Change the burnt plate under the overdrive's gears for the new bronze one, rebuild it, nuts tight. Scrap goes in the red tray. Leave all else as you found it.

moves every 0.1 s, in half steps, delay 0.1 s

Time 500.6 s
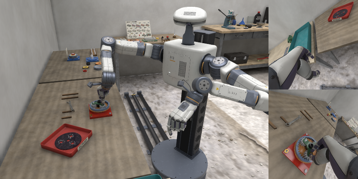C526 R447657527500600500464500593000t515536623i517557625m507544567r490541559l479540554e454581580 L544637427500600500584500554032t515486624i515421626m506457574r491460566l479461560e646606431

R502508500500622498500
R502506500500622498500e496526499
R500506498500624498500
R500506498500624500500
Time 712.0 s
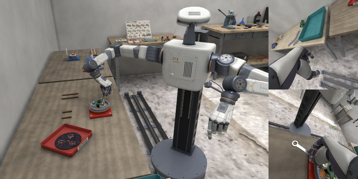C526 R450660560493600501597507477009t515529625i523554624m505552622r490543556l478542551e465601631 L583637422500600500565500576032t515486624i515421626m506457574r491460566l479461560e680606454

Rm500497499
hold
hold
R512498492500504500500
R516498491500510500500
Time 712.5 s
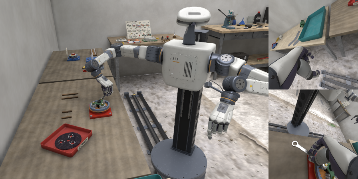C526 R451660560493600502596507472009t515529625i523553624m505552623r490543556l478542551e466602633 L583637422500600500565500576032t515486624i515421626m506457574r491460566l479461560e680606454

R518498491500512500500
R518498491500510500500
hold
Rm501498499
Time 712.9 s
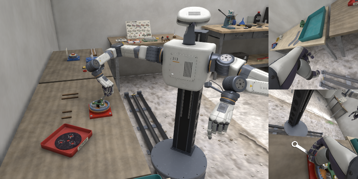C526 R452660559493600503593507464009t514528625i523553624m505552622r490543556l478542551e467602634 L583637423500600500565500576032t515486624i515421626m506457574r491460566l479461560e680606454

R509498493
Rm500499499
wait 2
R505498497496496497500i500499500m500499500
R498498498495494493500t499526491
R494498501496494489500
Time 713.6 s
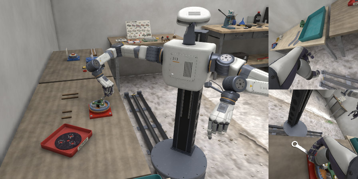C526 R452660559494600502593507463009t514528625i523553625m506552622r490543556l478542551e467602634 L583637422500600500565500576032t515486624i515421626m506457574r491460566l479461560e680606454

R489498502496492485500i500498499
R487498502496490487500m500496498
R488498500495488493500i499495498
hold
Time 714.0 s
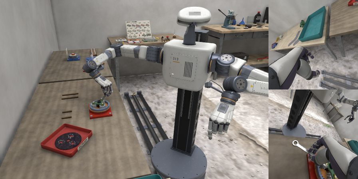C526 R451660560503600499594497467009t515533624i524557626m506556624r490543556l478542551e466601632 L583637422500600500565500576032t515486624i515421626m506457574r491460566l479461560e680606454

R496500499i498492497m499492496
R498500500500498500500
hold
hold
